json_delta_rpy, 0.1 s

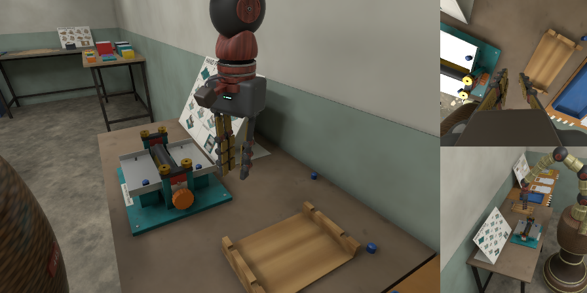R 559 -4 155, -1 0 -100, 54 -84 -1, 28. Base. Camera 388 -384 433, 30 82 -49, 93 -36 -3

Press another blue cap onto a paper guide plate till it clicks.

{"arm": {"position": {"x": 18.3, "y": -13.6, "z": -5.0}, "rotation": {"roll": 0.0, "pitch": 0.0, "yaw": -4.0}}}
